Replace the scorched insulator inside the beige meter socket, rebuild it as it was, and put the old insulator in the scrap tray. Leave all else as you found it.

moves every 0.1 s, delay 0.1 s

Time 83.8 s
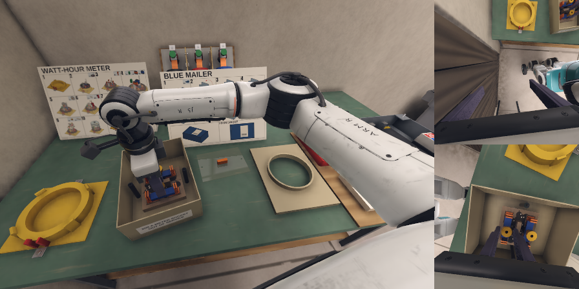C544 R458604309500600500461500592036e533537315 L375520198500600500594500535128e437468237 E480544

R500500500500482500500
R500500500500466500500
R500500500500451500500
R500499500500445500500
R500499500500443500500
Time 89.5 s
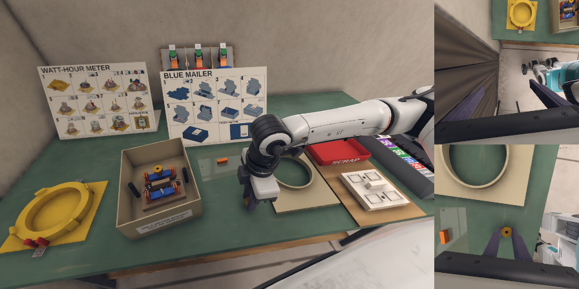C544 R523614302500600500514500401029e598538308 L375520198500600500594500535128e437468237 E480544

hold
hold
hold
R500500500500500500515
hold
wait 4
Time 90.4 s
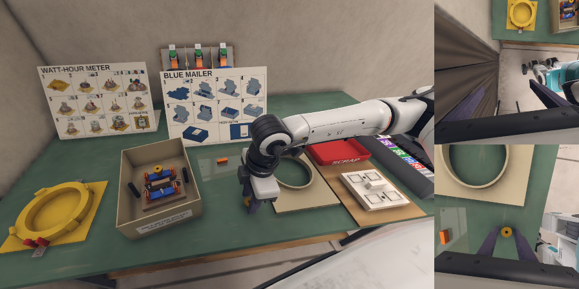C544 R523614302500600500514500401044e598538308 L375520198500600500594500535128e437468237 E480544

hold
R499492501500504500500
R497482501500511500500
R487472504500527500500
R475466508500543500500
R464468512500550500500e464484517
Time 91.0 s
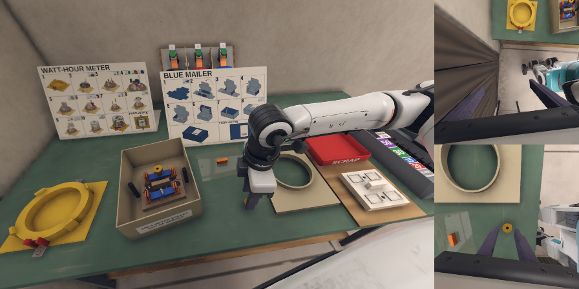C544 R519605304499600501484500401044e592534311 L375520198500600500594500535128e437468237 E480544

R458473514500553500500e458484517
R455478514500554500500e455484514
R453483514500553501500
R452486515500553501500
R452488516500554501500
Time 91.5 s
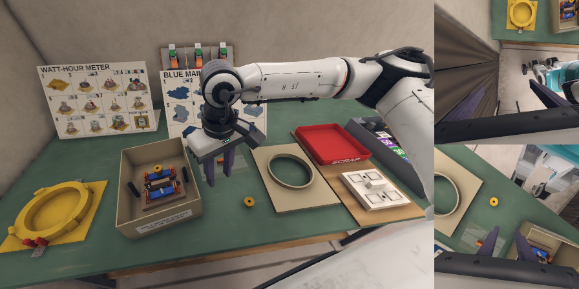C544 R495591311500600500408500460044e568526318 L375519198500600500594500534128e437468237 E480544

R452492517500554501500
R451495517501553501500
R450498516501553500500
R450502516500553501500
R453510516500553501500
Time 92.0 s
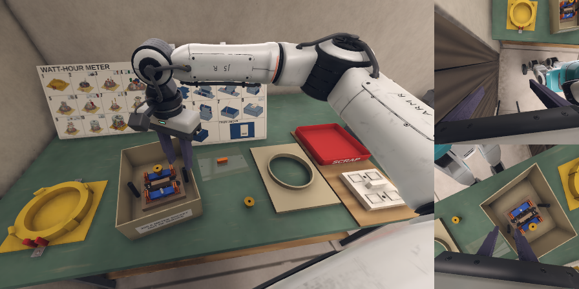C544 R468588320500600500418500557044e540523316 L375519198500600500594500535128e437468237 E480544

R457518516501552501500
R469521512501542501500
R484521506501530501500
R495515503501517500500
R498506502
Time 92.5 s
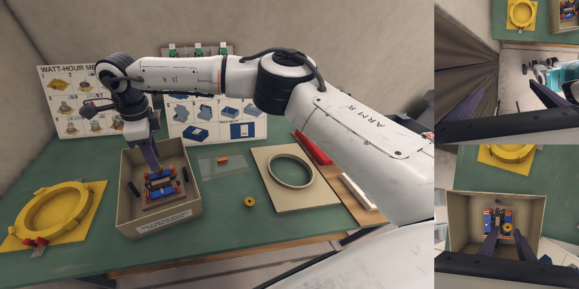C544 R452597325500600500481500598044e525528311 L375519198500600500594500535128e437468237 E480544

hold
hold
R501508500
R501514500
R501514500
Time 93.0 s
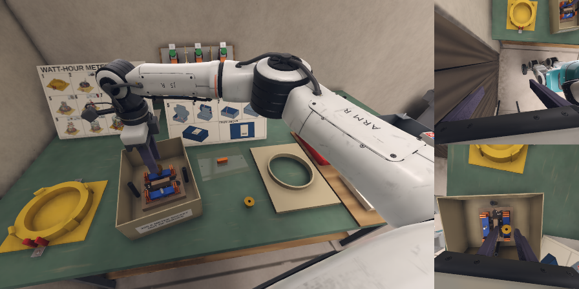C544 R451600326500600500483500599044e525529311 L375519198500600500594500535128e437468237 E480544

R500511500
R500508500
R500505500
hold
hold
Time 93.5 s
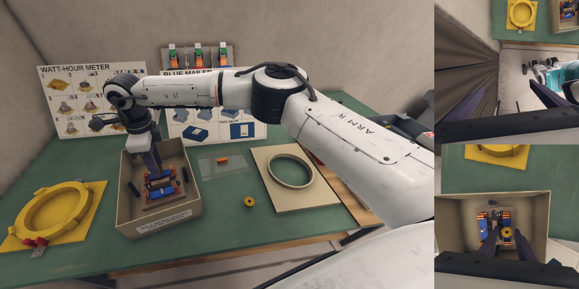C544 R451605326500600500483500598044e525531312 L375519198500600500594500535128e437468237 E480544

hold
R500500500500500500460
R500500500500500500460
R500500500500500500460
R500500500500500500471
hold
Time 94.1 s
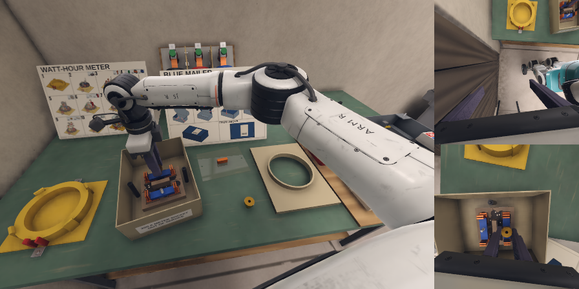C544 R451605326500600501483499598028e525531312 L375519198500600500594500535128e437468237 E480544

hold
R500500500500487500500
R500500500500464500500
R500500500500447500500
R500500500500442500500
R500500499500441500500
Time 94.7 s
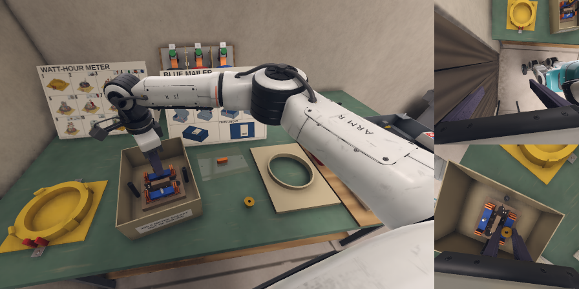C544 R451605326500600500424500566028e525532312 L375519198500600500594500535128e437468237 E480544

R500500499500442500500
R500500499500442500500
R500500499500442500500
R500500499500442500500
R501500499500441500500
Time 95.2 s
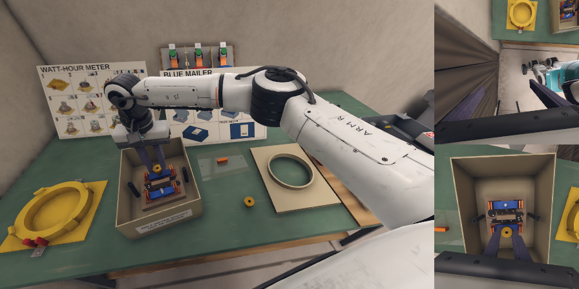C544 R451604326499600500407499462028e525533312 L375519198500600500594500535128e437468237 E480544

R501500499501441500500
R501500499501442500500
R501500499500442499500
R501500499500442499500
R501500500500442499500
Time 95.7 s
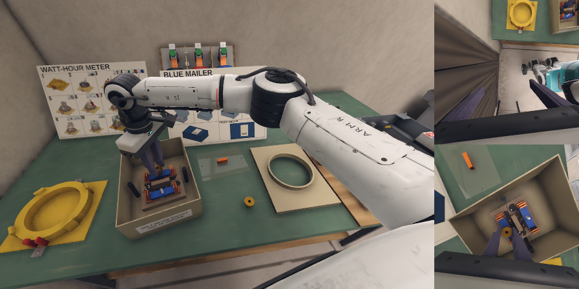C544 R451604326499600500492500400028e526534312 L375519198500600500594500535128e437468237 E480544

R501500500501442500500
R501500500501442500500
R501500500501442500500
R501500500501442500500
R501500500501442500500
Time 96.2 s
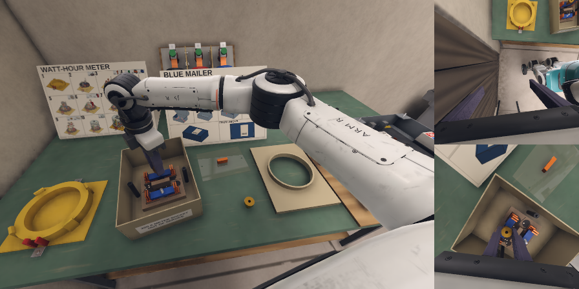C544 R451604326499600500585500448028e526534312 L375519198500600500594500535128e437468237 E480544

R501500500501442500500
R501500500500442500500
R501500501500442500500
R501500500501442500500
R500500500501442500500
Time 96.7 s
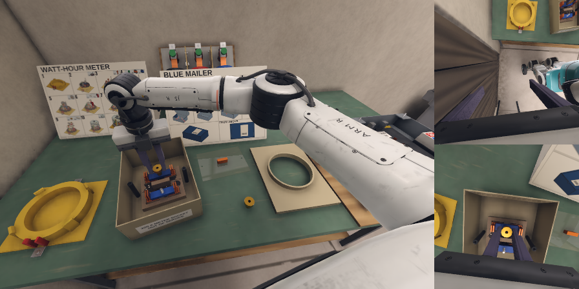C544 R451604326499600500585501553028e526535312 L375519198500600500594500535128e437468237 E480544

R500500500500442499500
R500500500500455499500
R500500500501478500500
hold
hold
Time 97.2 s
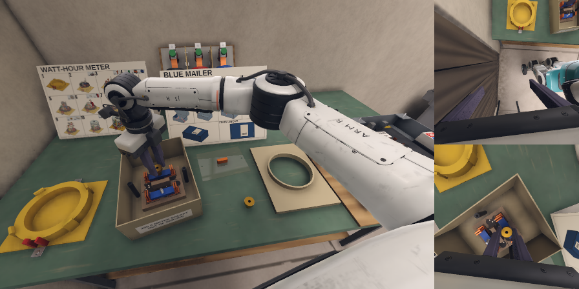C544 R451604326499600500537500593028e526535312 L375519198500600500594500535128e437468237 E480544

R500500500500507500510
R500500500500518500508
R500500500500535500500
R500500500500550500500
R500500500500557500500
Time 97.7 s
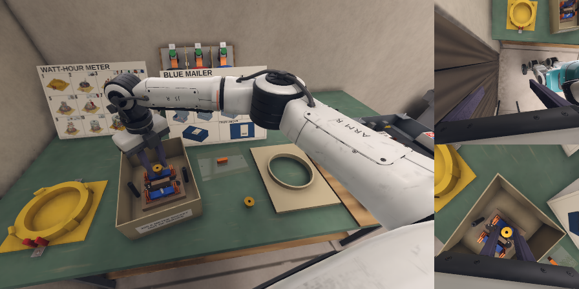C544 R451604326499600500577500564036e526535312 L375519198500600500594500535128e437468237 E480544

R500500500500559500500
R500500500499559500500
R500499500499559500500
R500500500500559500500
R500500500500559500500
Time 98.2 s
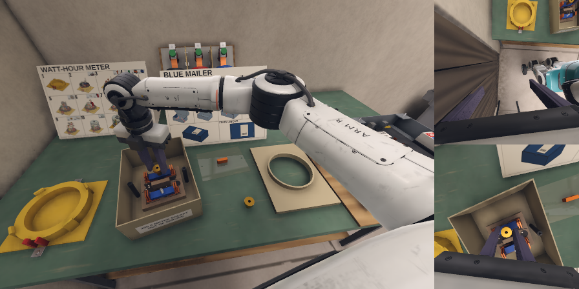C544 R451604326500600500591500458036e525534312 L375519198500600500594500535128e437468237 E480544

R500500500500559500500
R500500500500559501500e501496501
R500500500500559501500
R500499501500559500500
R500500500499559500500
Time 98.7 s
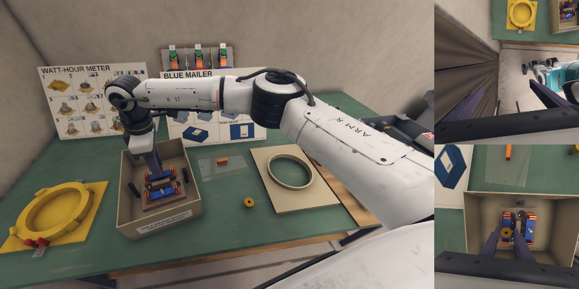C544 R451605326500600500502500400036e525534312 L375520198500600500594500534128e437468237 E480544

R499500500500559500500
R500500500500559500500
R500500500500559500500
R500500500500559501500
R500500500500559501500
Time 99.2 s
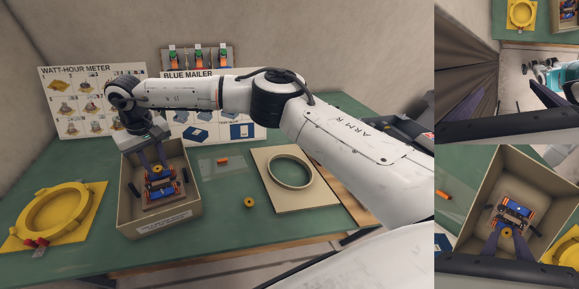C544 R451605326499600500411499455036e526534312 L375520198500600500594500534128e437468237 E480544

R500500500500559500500
R500500500499559500500
R500500500499559500500
R501500500500559500500
R500500500500559500500
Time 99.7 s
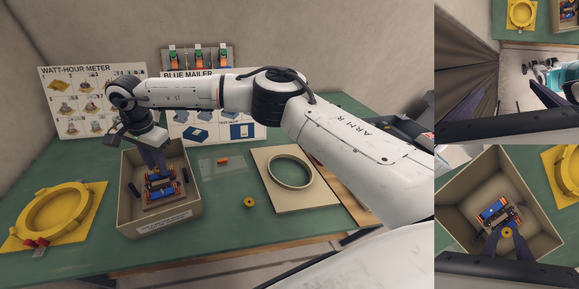C544 R451605326499600500420499560036e526533312 L375520198500600500594500535128e437468237 E480544

R500500500500555500500
R500500500499534500500
R500500500500512500500
hold
hold
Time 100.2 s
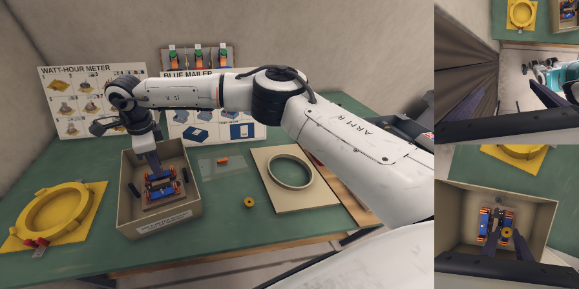C544 R451605326499600501462499593036e526532312 L375520198500600500594500535128e437468237 E480544

R500500500500492500464
R500500500500482500500
R500500500500465500500
R500500500500450500500
R500500499500443499500
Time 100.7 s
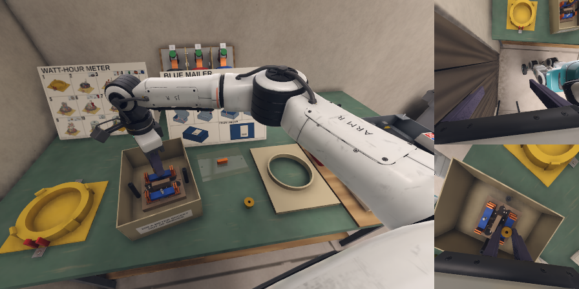C544 R451605326499600500422499563027e526533312 L375520198500600500594500535128e437468237 E480544

R500500499500441500500
R500500499500441500500
R500500499500441500500
R501500499500440500500
R501500499500440500500
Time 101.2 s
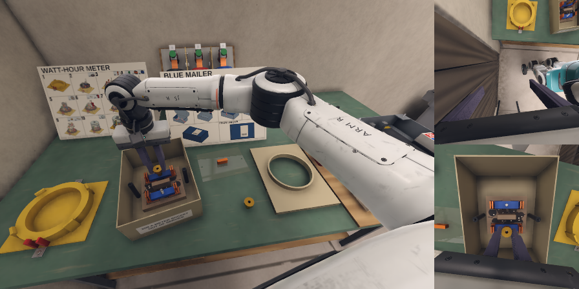C544 R451605326499600500410499457027e526534312 L375520198500600500594500535128e437468237 E480544

R501500499501441500500
R501500499501441500500
R501500499500441499500
R501500499501441499500
R501500500501441500500
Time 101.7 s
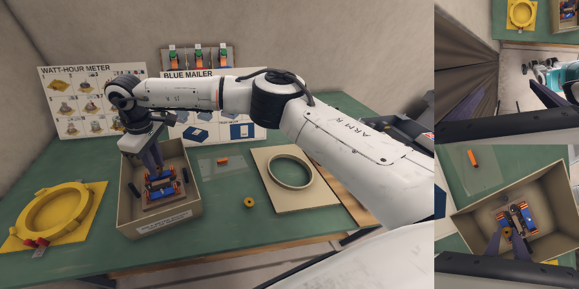C544 R451605326499600500499500400027e526534312 L375520198500600500594500535128e437468237 E480544

R501500500501441499500
R501500500501441499500
R501500500501441500500
R501500500500441500500
R501500500501441500500
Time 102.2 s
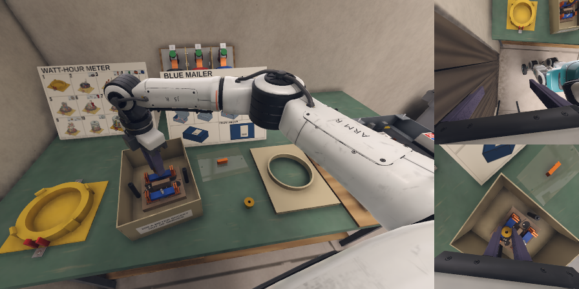C544 R451605326500600500590500455027e525535312 L375520198500600500594500535128e437468237 E480544

R501500501501441500500
R501500501500441500500
R501500501500441500500
R500500501501441500500
R500500501501441500500
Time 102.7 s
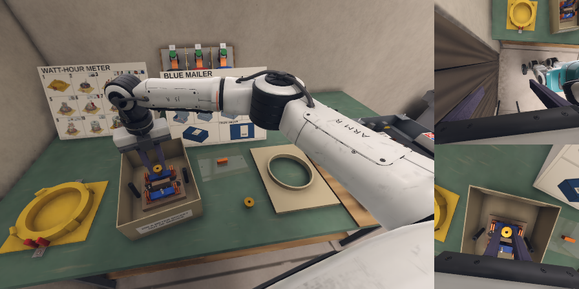C544 R451605326500600500579500561027e526535312 L375520198500600500594500535128e437468237 E480544

R500500501501445500500
R500500500501466500500
R500500500501488500500
hold
hold
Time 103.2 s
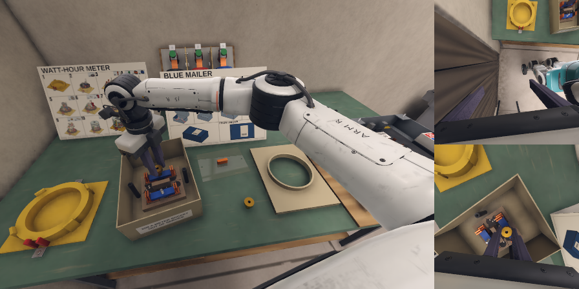C544 R451605326500600500537500593027e526535312 L375520198500600500594500535128e437468237 E480544

R500500500500507500510
R500500500500517500509
R500500500501535500500
R500500500500551500500
R500500500500557500500
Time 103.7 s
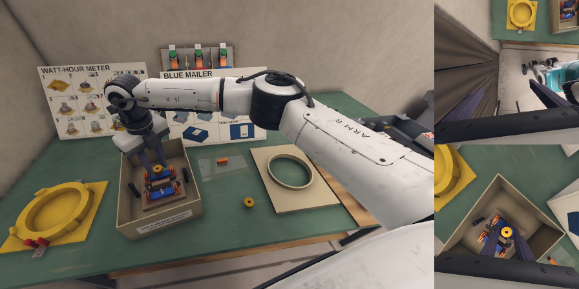C544 R451605326500600500577500564036e526535312 L375520198500600500594500535128e437468237 E480544

R500500500500559500500
R500500500500559500500
R500500500500559500500
R500500500500559501500
R500500500500559501500
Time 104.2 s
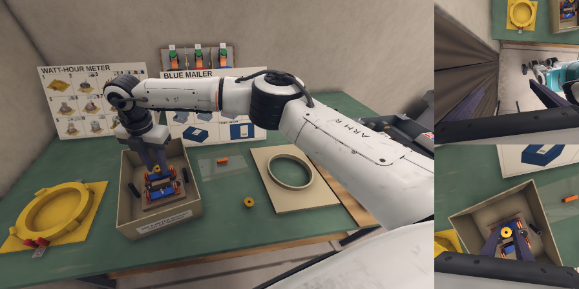C544 R451605326500600501591500459036e526535312 L375520198500600500594500535128e437468237 E480544

R500500500499559500500
R499500500499559500500
R499500500500559500500
R500500500500559500500
R500500500500559501500
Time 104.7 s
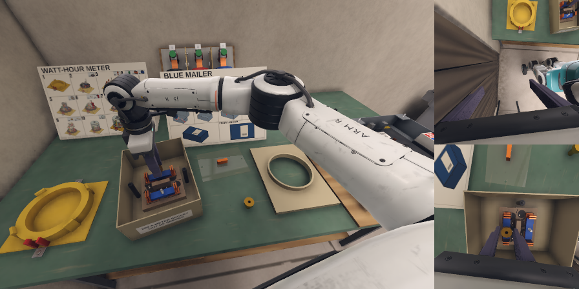C544 R451605326500600500502500400036e525535312 L375520198500600500594500535128e437468237 E480544

R500500500500559501500
R500500500500559500500e500495500 Le500501500
R500500500500559500500
R500499500500559500500
R500500500499559500500
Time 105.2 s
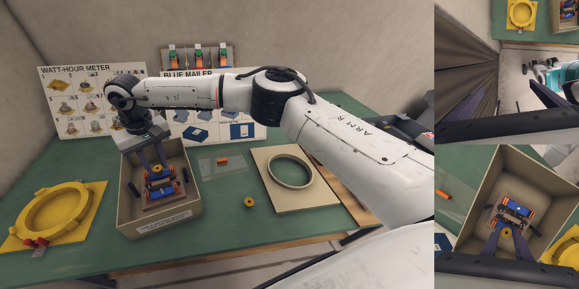C544 R451604326499600500411500454036e526533312 L375520198500600500594500535128e437468237 E480544

R500500501500559500500
R500500500500559500500
R500500500500559500500
R501500500500559500500
R500500500500559500500
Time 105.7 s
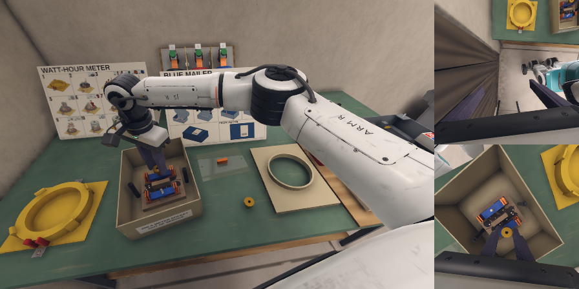C544 R451605326500600500420499560036e525532312 L375520198500600500594500535128e437468237 E480544

R500500500500555500500
R500500500500534500500
R500500500500512501500
hold
hold
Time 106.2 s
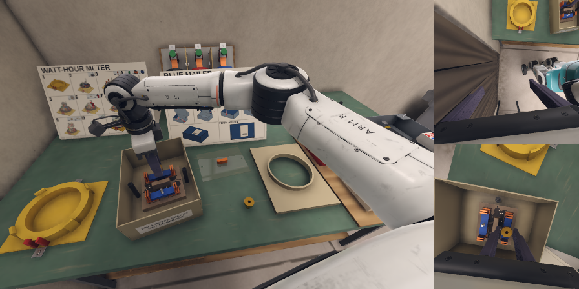C544 R451605326499600501462499593036e526532312 L375520198500600500594500535128e437468237 E480544

R500500499499492499464
R500500499500482499500
R500500500500465500500
R500500501500450500500
R500500501500443500500
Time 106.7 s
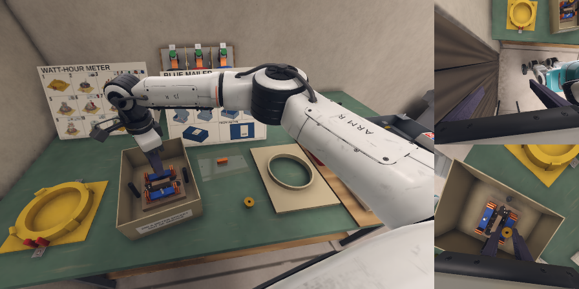C544 R451605326500600500422500563029e525532312 L375520198500600500594500535128e437468237 E480544

R500500499500441500500
R500500499500441500500
R500500499500441500500
R501500499500441500500
R501500499501441500500
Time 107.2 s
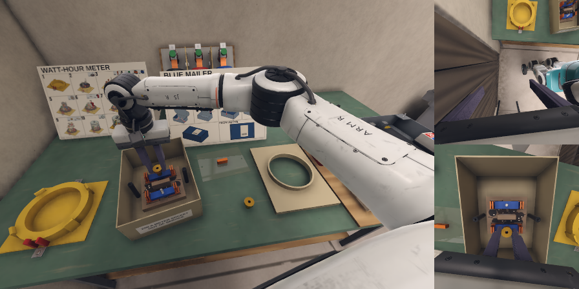C544 R451604326499600500409499458029e525533312 L375520198500600500594500535128e437468237 E480544

R501500499501440500500
R501500499500440500500
R501500500500441499500
R501500500500441499500
R501500500500441499500
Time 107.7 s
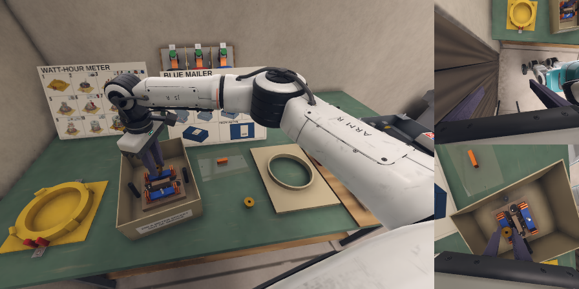C544 R451604326499600500499500400029e526534312 L375520198500600500594500535128e437468237 E480544

R501500500501441500500
R501500500501441500500
R501500500501441499500
R501500500501441499500
R501500500501441500500
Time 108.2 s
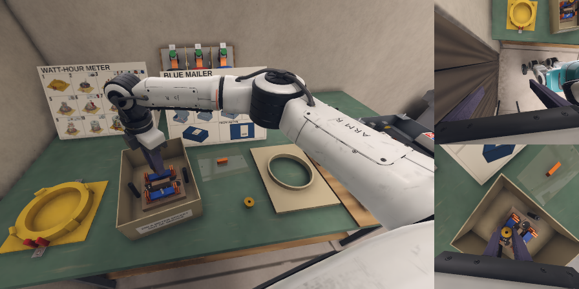C544 R451604326500600500590500456029e525534312 L375520198500600500594500535128e437468237 E480544

R501500500501441500500
R501500500501441500500
R501500500500441500500
R500500500500441500500
R500500500500441500500
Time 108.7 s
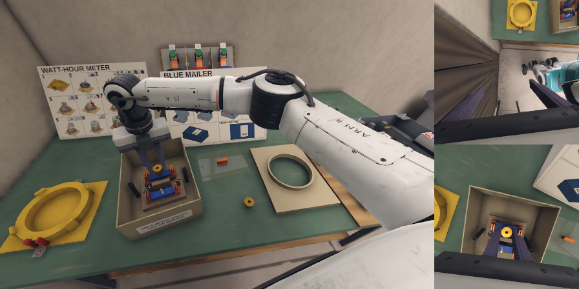C544 R451604326500600500579500561029e526535312 L375520198500600500594500535128e437468237 E480544

R500500500500445500500
R500500500500466500500
R500500500500488500500
hold
hold
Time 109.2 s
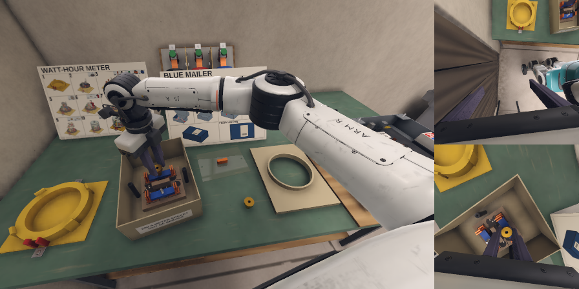C544 R451604326500600500537500593029e525535312 L375520198500600500594500535128e437468237 E480544

R500500500500507500510
R500500500500517500507
R500500500500535500500
R500500500500551500500
R500500500500557500500
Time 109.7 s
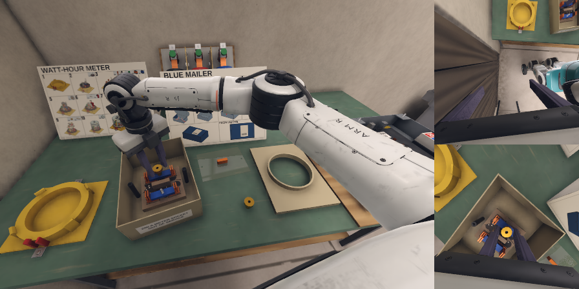C544 R451604326500600500577500564039e525535312 L375520198500600500594500535128e437468237 E480544

R500500500500559500500
R500500500500559500500
R500500500500559501500
R500499500500559501500
R500499500499559500500
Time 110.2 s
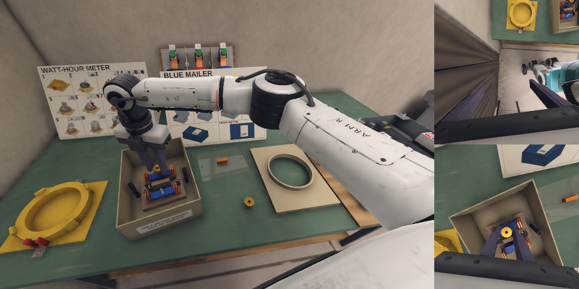C544 R451604326500600501591501459036e526534312 L375520198500600500594500535128e437468237 E480544

R500500500499559500500
R500500500500559500500
R500500500500559500500
R500500500500559501500
R500500500500559501500
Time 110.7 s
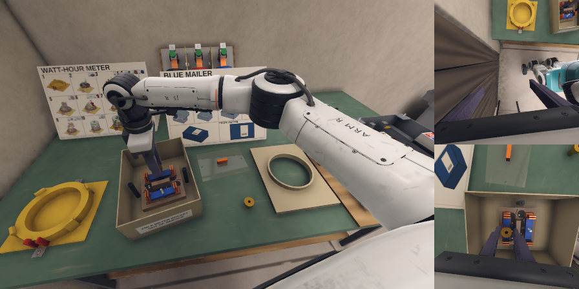C544 R451604326500600500502500400036e526534312 L375520198500600500594500535128e437468237 E480544

R500500501500559500500
R500500500500559500500
R500500500500559500500
R500500500500559500500
R500500500499559500500e500494499
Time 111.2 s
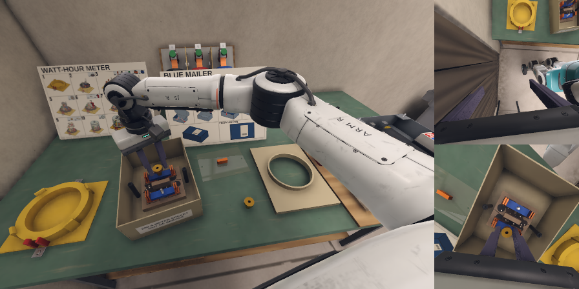C544 R451604326500600500411500454036e525534312 L375520198500600500594500535128e437468237 E480544

R500500500500559501500 Le500500500
R500500500500559500500e501497500
R500500500500559500500
R500501500499559500500
R500499500500559500500
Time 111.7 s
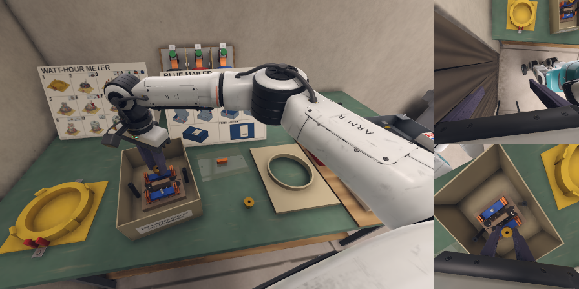C544 R451604326499600500420499560036e525532312 L375520198500600500594500535128e437468237 E480544

R500500500500555500500
R500500500500534500500
R500500500500512500500
hold
hold
